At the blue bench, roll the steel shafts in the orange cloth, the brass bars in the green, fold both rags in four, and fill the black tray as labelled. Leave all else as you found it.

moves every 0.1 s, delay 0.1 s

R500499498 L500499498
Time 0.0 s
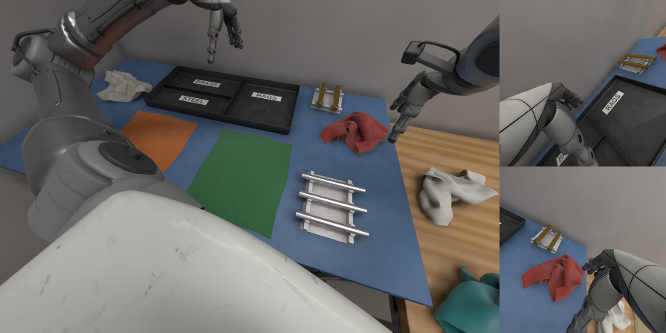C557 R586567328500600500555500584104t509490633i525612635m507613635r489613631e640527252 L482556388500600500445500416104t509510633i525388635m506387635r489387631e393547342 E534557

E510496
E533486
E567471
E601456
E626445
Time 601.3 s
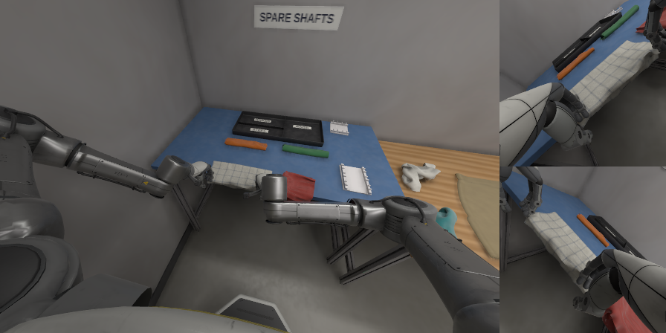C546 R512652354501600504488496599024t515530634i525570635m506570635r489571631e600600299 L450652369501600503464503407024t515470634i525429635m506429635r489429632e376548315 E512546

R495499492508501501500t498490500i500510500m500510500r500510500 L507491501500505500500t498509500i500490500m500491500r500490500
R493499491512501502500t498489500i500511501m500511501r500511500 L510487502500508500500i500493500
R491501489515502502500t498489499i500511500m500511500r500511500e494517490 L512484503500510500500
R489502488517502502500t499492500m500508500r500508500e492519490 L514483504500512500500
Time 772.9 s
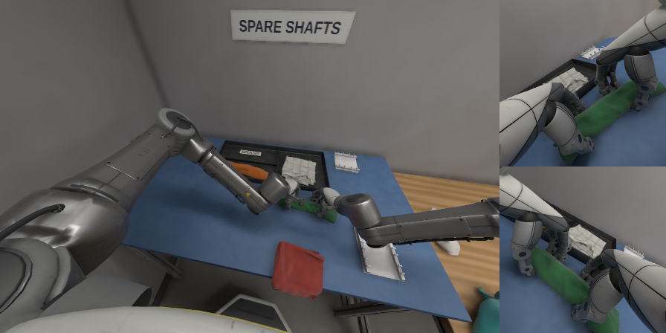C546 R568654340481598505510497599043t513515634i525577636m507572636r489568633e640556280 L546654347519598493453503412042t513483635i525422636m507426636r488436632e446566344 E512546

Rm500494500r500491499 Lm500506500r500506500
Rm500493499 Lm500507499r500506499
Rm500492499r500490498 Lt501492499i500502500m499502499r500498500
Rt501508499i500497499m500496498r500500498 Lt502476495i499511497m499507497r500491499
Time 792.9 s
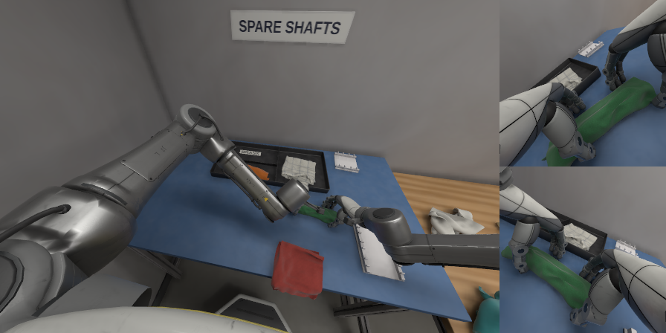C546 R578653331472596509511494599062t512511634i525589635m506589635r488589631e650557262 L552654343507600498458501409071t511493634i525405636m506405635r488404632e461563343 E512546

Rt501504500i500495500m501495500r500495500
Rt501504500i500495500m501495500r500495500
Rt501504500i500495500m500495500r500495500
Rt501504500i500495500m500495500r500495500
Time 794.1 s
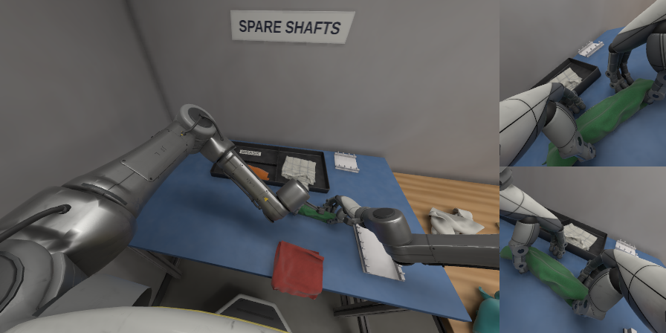C546 R578653331472596509511494599029t514525634i525573635m507569635r489569631e650557262 L552654343507600498458501409072t511493634i525405636m506405635r488404632e461563343 E512546

Rt501504500i500496500m500495500r500495500
Rt501504500i500495500m500495500r500495500
Ri500494500m500495500r500495500
Rt501504500m500495500r500495500
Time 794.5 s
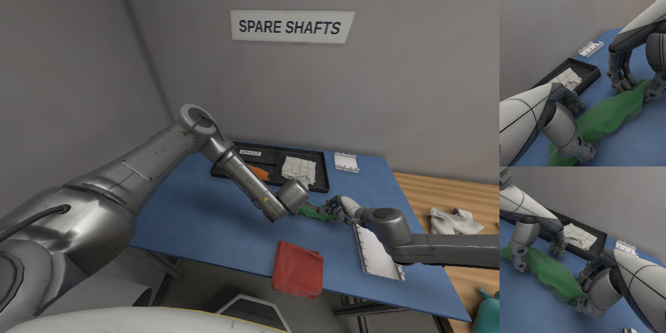C546 R578653331472596509511494599020t515529634i525569636m507563635r489563631e650557262 L552654343507600498458501409072t511493634i525405636m506405635r488404632e461563343 E512546

Rt501504500i499493499m500495500r500495500
Rt501504500i499492499m500495500r500495500
Rt501504500m500495500r500495500
Rt501505501i500493500m500495500r500495500
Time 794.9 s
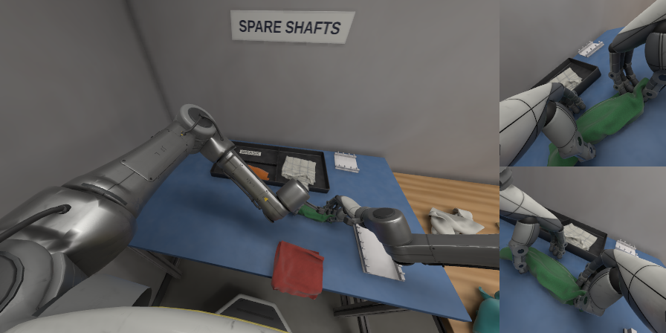C546 R578653332472596509511494599012t516533634i525564636m507558636r489558631e650557262 L552654343507600498458501409072t511493634i525405636m506405635r488404632e461563343 E512546

R499499499t501505500i500493499m500494499r500495500
Rt501507500i500492499m500495500r500496500
Rt501509500i499497499
Rt501512497i498492497m499497498
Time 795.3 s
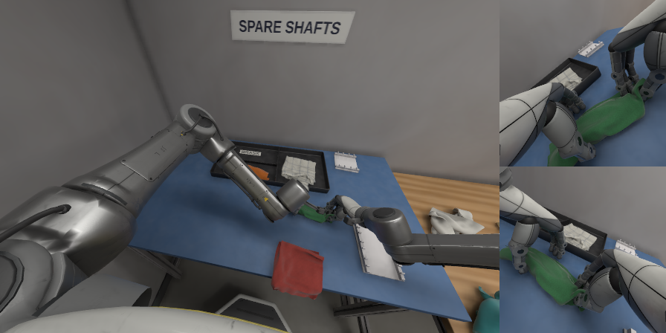C546 R578653332472596509511494599005t516535636i526560637m507554637r489552632e650557262 L552654343507600498458501409072t511493634i525405636m506405635r488404632e461563343 E512546

Rt503528489i496482493m499491495
Rt506541480i495474489m499486492
Rt506543478i494474488m499485492
Rt505540480i495478489
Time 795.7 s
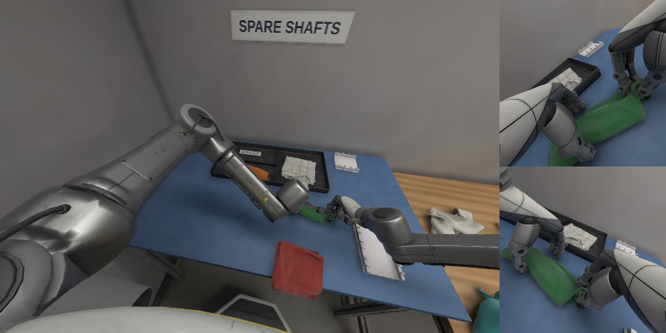C546 R578653332472596509511494599000t517539635i524555636m504554636r489551632e650557262 L552654343507600498458501409072t511493634i525405636m506405635r488404632e461563343 E512546

R499500500t504534484i496481491m502488494
Rt503529488i496485493m502490495
Rt503524491i497487495m501491496
R499500500t503525490i497486494m500490495
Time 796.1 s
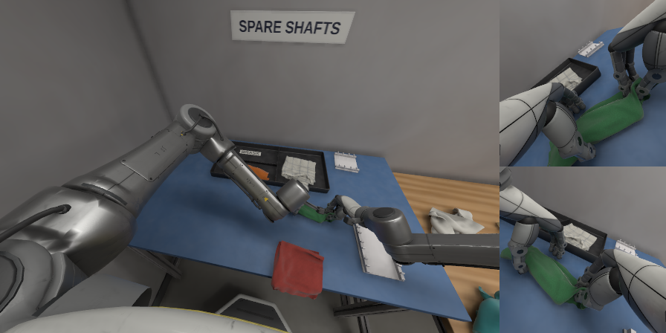C546 R578653332472596509511494599000t517539635i525555636m507554637r489551632e650557262 L552654343507600498458501409072t511493634i525405636m506405635r488404632e461563343 E512546

Rt503527490
R499500500t503528489i496485494
R499500500t503529488i497484493m499489494
R499500501t504530487
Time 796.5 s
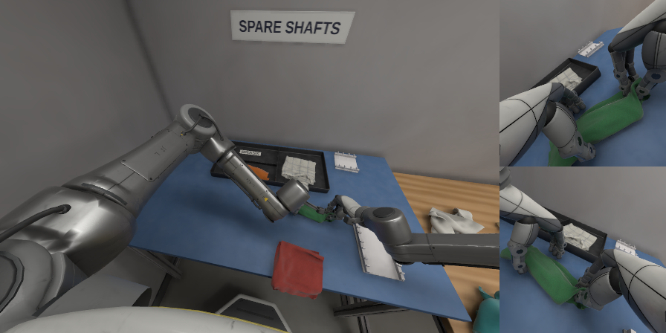C546 R578653332472596509511494599000t516538635i523555636m507554637r489551632e650557263 L552654343507600498458501409072t511493634i525405636m506405635r488404632e461563343 E512546

Rt504532487i497482492e498499505
Rt504533486m498488494
Rt504534485
R499500501t504535484i493484492m498488493
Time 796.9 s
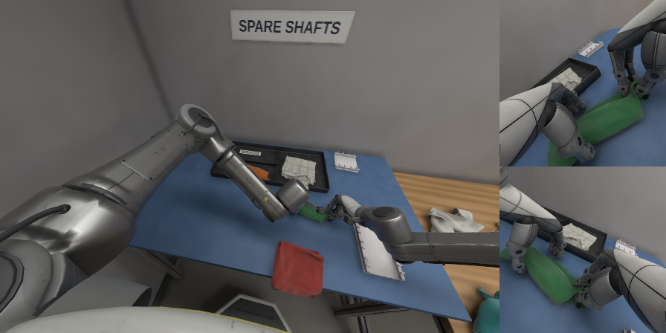C546 R579653332472596509511494599000t517539635i528553635m507554637r489551632e649556263 L552654343507600498458501409072t511493634i525405636m506405635r488404632e461563343 E512546

Rt505536484i492483492m499487493
Rt505537483
R500501501t505537482i494480490
Rt505538481
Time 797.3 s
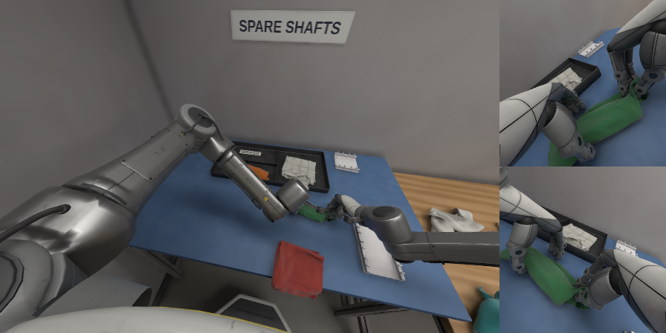C546 R579653333472596509511494599000t517540635i527554636m503552636r489551631e650556263 L552654343507600498458501409072t511493634i525405636m506405635r488404632e461563343 E512546

Rt505539481i493479490
Rt505540480i494478489m503488493
R500501501t505541479i494477489
Rt506542478i493477488m502487493
R500501501t506542478
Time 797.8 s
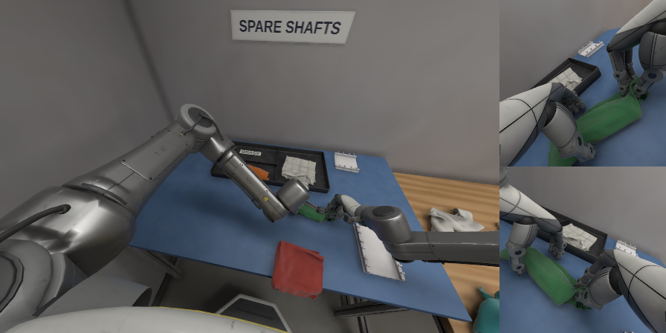C546 R579653333472596508511494599000t517540635i525554636m503552636r489551631e649556264 L552654343507600498458501409072t511493634i525405636m506405635r488404632e461563344 E512546

R500501501t506542478
R499501501t506542478
R499501501t506543478
R500501502t506543478
Rt506543478
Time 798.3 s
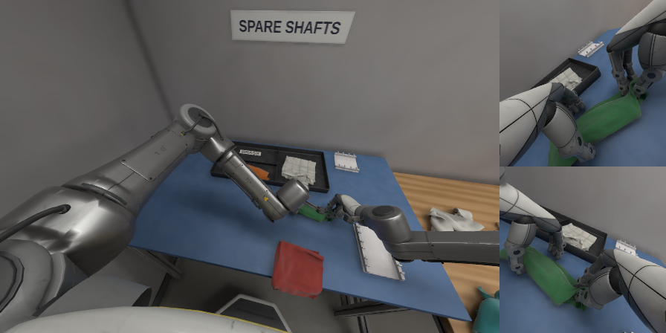C546 R579653333472596508511495599000t517539635i526554636m508554637r489551631e649556264 L552654343507600498458501409072t511493634i525405636m506405635r488404632e461563344 E512546

Rt506543478 L499500500
Rt506543478 Le502496500
Rt506543478
Rt506543478
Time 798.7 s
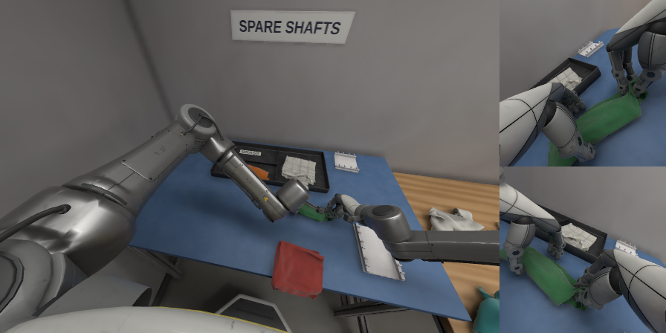C546 R579654333472596508511495599000t517539635i526553636m509554637r489551631e649556264 L552654343507600498458501409072t511493634i525405636m506405635r488404632e462562344 E512546

Rt506543478
Rt506543477
Rt506543478
Rt506543478
Rt506543478
Rt506543478
Rt506543478
Rt506543478
R500501502t506543478
Rt506543478
Rt506543478
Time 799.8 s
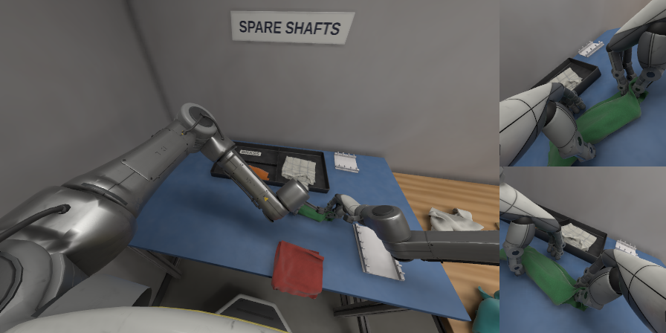C546 R579654334472596508511495599000t517539635i526553636m509554637r489551631e649556264 L552654343507600498458501409072t511493634i525405636m506405635r488404632e462563344 E512546

Rt506543478
Rt506543478
Rt506543478
Rt506543478
R499500501t506543478
R499499501t506543477
R499497501t506543477
R499495501t506543477
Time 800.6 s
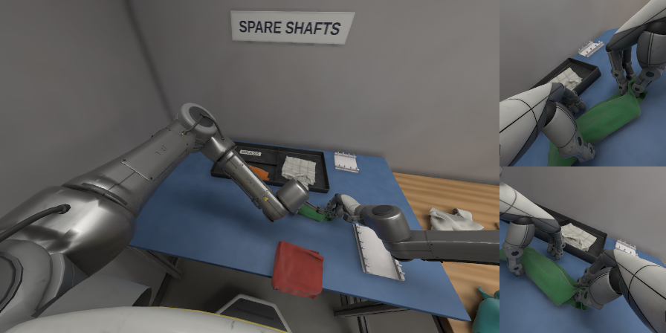C546 R579654334472596508511495599000t517539635i526553636m509554637r489551631e649556264 L552654343507600498458501409072t511493634i525405636m506405635r488404632e461563343 E512546

R498493500t506543477
R498492500t506543477
R498492499t506543477
R499493499t506543477
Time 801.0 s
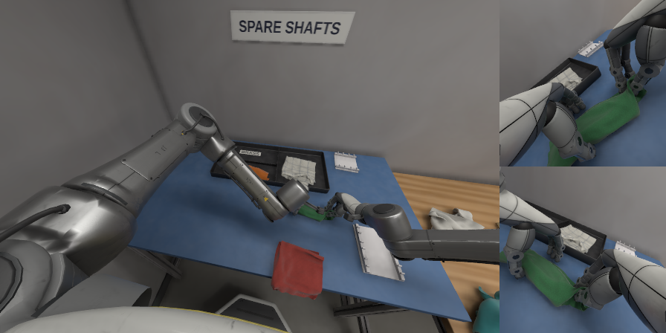C546 R579651334472596509511494599000t517540635i526553636m509554637r489551631e649554264 L552654343507600498458501409072t511493634i525405636m506405635r488404632e461562343 E512546

R499492500t506543477
R498492500t506543477
R498492500t506543477
R498492499t506543477
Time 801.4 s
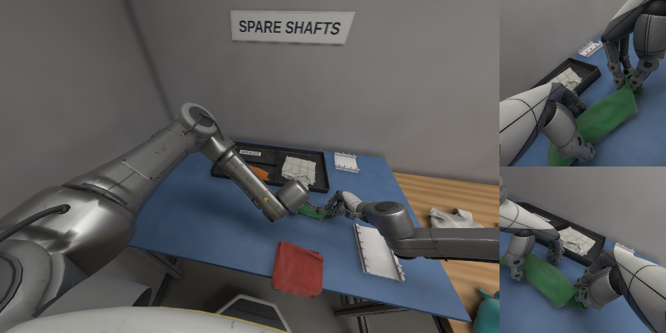C546 R578649334472596509511494599000t517540635i526554636m509554637r489551631e650552263 L551654343507600498458501409072t511493634i525405636m506405635r488404632e461562343 E512546

R499492499t506543477
R498493499t506543477
R498494500t506543477
Rt506543477
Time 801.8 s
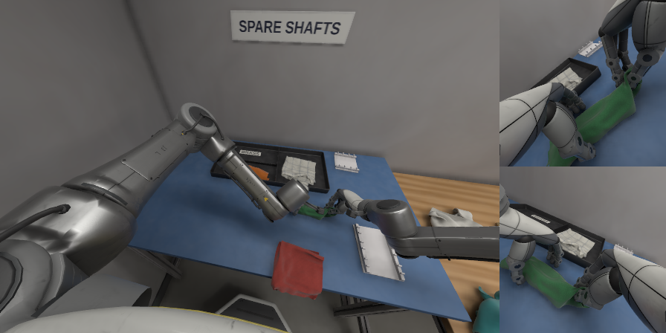C546 R578646334472596509511494599000t517540635i526554636m509554637r489551631e650551263 L551654343507600498458501409072t511493634i525405636m506405635r488404632e461562343 E512546

R499497499t506543477
Rt506543477
Rt506543477
Rt506543477
Rt506543477
R499497500t506543477
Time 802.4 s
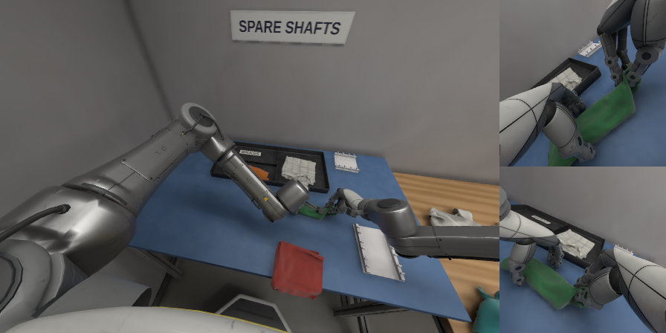C546 R578646334472596509511494599000t517540635i526554636m509554637r489551631e650551263 L551654343507600498458501409072t511493634i525405636m506405635r488404632e461562343 E512546

R499496500t506543477
R499495501t506543477 L498499498
R499494502t506543477
R499493503t506543477 L498499498
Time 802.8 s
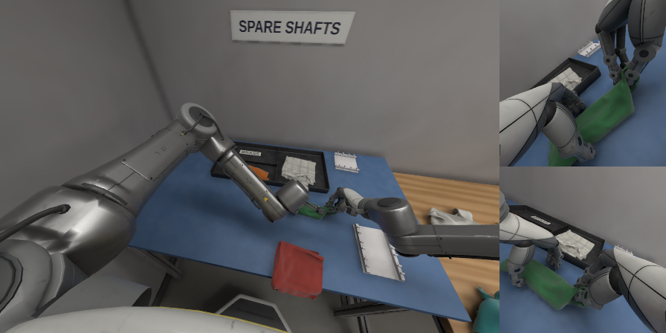C546 R578645335472596509511494599000t517540635i526554636m509554637r489551631e650550263 L551654342507600498458501409072t511493634i525405636m506405635r488404632e461563343 E512546

R499493503t506543477e499493504 L499499498
R500492503t506543477e498492504 L499499498
R500492503t506543477 L499499498
R499492503t506543477 L498499498
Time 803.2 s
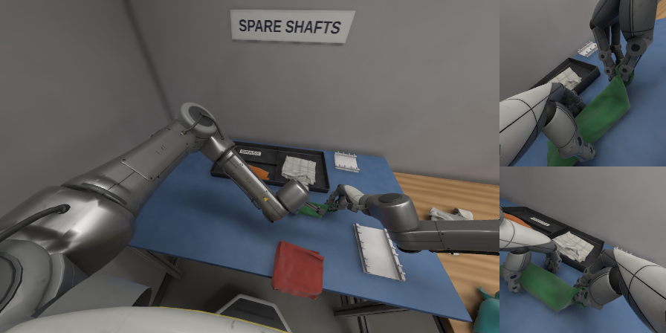C546 R578642336472596509511494599000t517540635i526554636m509554637r489551631e649546264 L551654342507600498458501409072t511493634i525405636m506405635r488404632e461562343 E512546

R499493502t506543477
R499494501t506543477 L498499498
R499495501t506543477 L499499498
Rt506543477
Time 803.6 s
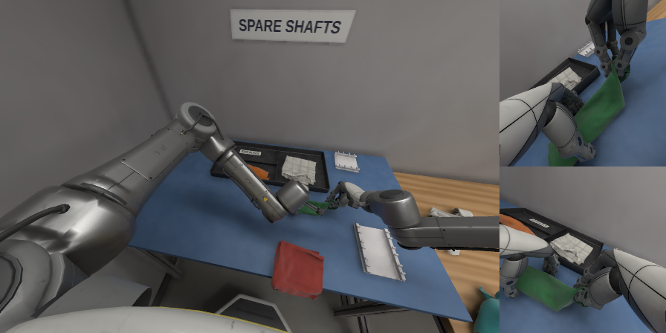C546 R578640338472596509511494599000t517540635i526554636m509554637r489551631e649545264 L551654342507600498458501409072t511493634i525405636m506405635r488404632e461562343 E512546

Rt506543477
Rt506543477
Rt506543477
Rt506543477
Rt506543477
R499497498t506543477
R499496498t506543477
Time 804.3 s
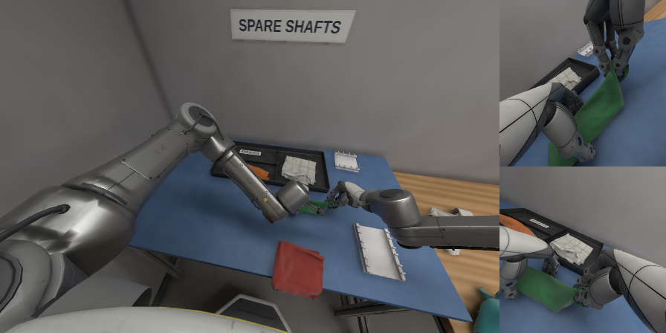C546 R578640338472596509511494599000t517540635i526554636m509554637r489551631e649545264 L551654341507600498458501409072t511493634i525405636m506405635r488404632e461562343 E512546

R499495499t506543477
R498493499t506543477
R498492498t506543477
R498491498t506543477
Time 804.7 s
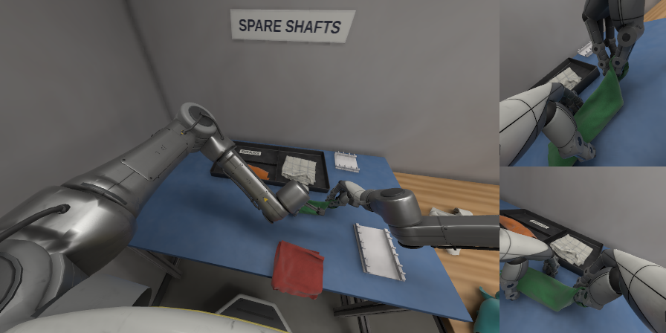C546 R578638337472596509511494599000t517540635i526554636m509554637r489551631e649544264 L551654341507600498458501409072t511493634i525405636m506405635r488404632e461562343 E512546

R498491499t506543477
R498491499t506543477
R498492498t506543477
R499493498t506543477
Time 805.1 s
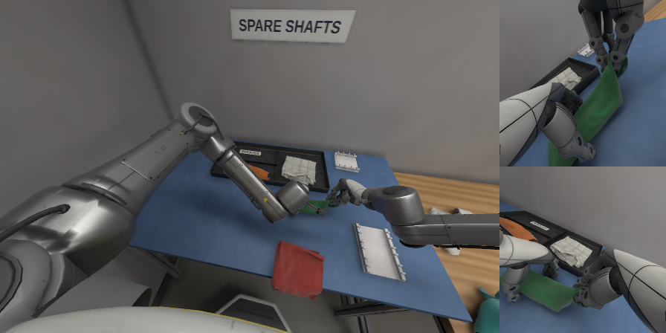C546 R578636337472596509511494599000t517540635i526554636m509554637r489551631e649542263 L551654341507600498458501409072t511493634i525405636m506405635r488404632e461562343 E512546

R499495499t506543477
Rt506543477
R499497499t506543477
Rt506543477
Rt506543477
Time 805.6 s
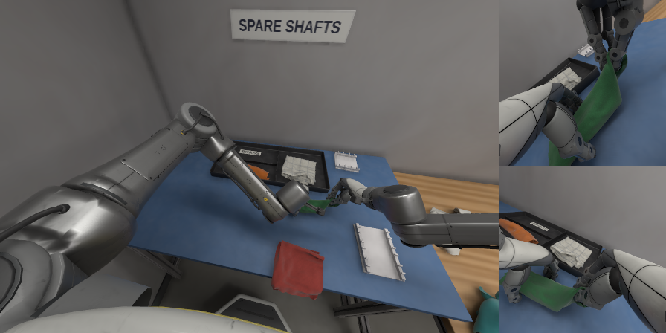C546 R578635337472596509511494599000t517540635i526554636m509554637r489551631e649542263 L551654341507600498458501409072t511493634i525405636m506405635r488404632e461562343 E512546

Rt506543477
Rt506543477 Lm500501500
Rt506543477 Lt501497500i500503500m500505500r500504500
Rt506543477 Li500504500
Rt506543477 Lt501497500m500505500r500504500
Rt506543477 Lt501496500i500504500m500505500r500505500
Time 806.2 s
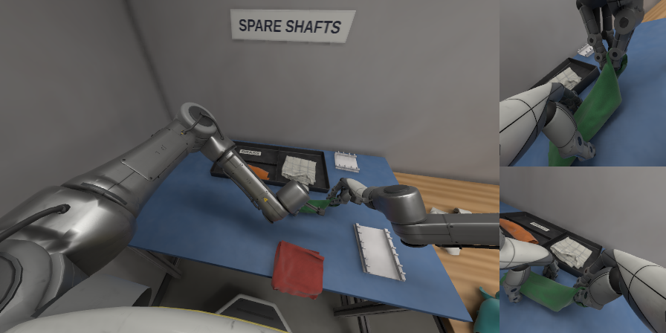C546 R578635337472596509511494599000t517540635i526554636m509554637r489551631e649542263 L551654341507600498458501409066t512491634i525408636m506409635r488407632e461562343 E512546

Rt506543477 Li500504500m500505500
Rt506543477 Lt501496500i500504500m500505500r500505500
Rt506543477 Lt501496500i500505500m500505500r500505500
Rt506543477 Lt501496500i500505500m500505500r500505500
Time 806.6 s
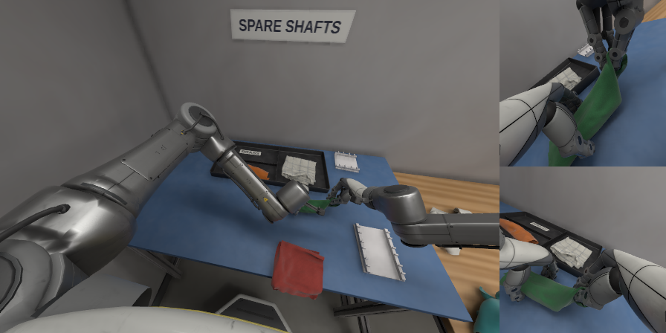C546 R578635337472596509511494599000t517540635i526554636m509554637r489551631e649542263 L551654341507600498458501409056t513486634i525413636m506415635r488413632e461562343 E512546

Rt506543477 Lt501496500i500505500m500505500r500505500
Rt506543477 Lt501496500i500506500m500505500r500506500
Rt506543477 Lt501496500i500506500m500505500r500506499
Rt506543477 Lt501496500i500506500m500505500r500506499
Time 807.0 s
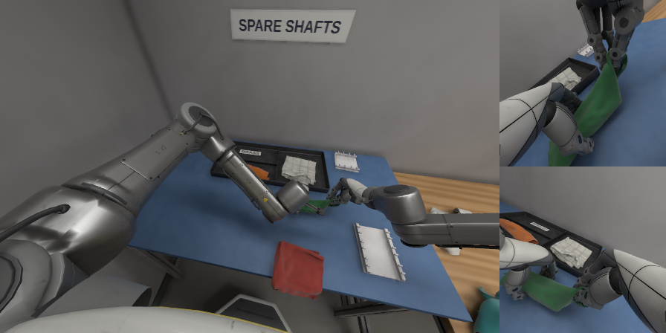C546 R578635337472596509511494599000t517540635i526554636m509554637r489551631e649542263 L551654341507600498458501409046t513482634i525419636m506421635r488419632e461562343 E512546

Rt506543477 Lt501496500i500506500m500505500r500506500
Rt506543477 Lt501496500i500506500m500505500
Rt506543477 Lt501495500i500507500m500505500r500505500
Rt506543477 Lt501495500i500507500m500505500r500506500
